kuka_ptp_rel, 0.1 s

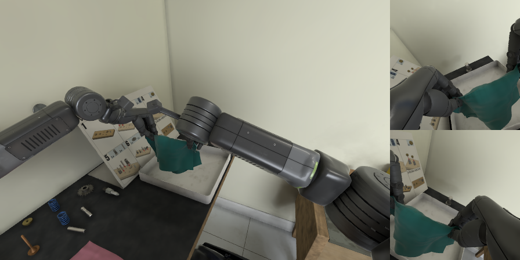R joints 97 3 -71 81 38 -86 86, 618 103 200, 26 26 -93, 96 -18 21, 0, tips 14 41 125, 22 50 126, 3 49 125, -13 47 121, -28 86 110. L joints 99 52 -73 86 85 -56 24, 646 234 201, 14 -31 -94, -95 23 -22, 0, tips 16 -43 124, 22 -52 126, 3 -48 126, -13 -47 122, -27 -49 110. Torso joints 191. Base. Head 9 20. Camera 165 16 501, 87 14 -48, 15 -99 -2

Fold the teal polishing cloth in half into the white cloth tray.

R: PTP_REL {A1 0.00, A2 0.09, A3 0.00, A4 -0.95, A5 -0.01, A6 0.85, A7 -1.00}
L: PTP_REL {A1 0.02, A2 -1.24, A3 0.02, A4 -1.67, A5 0.01, A6 0.14, A7 -2.74}
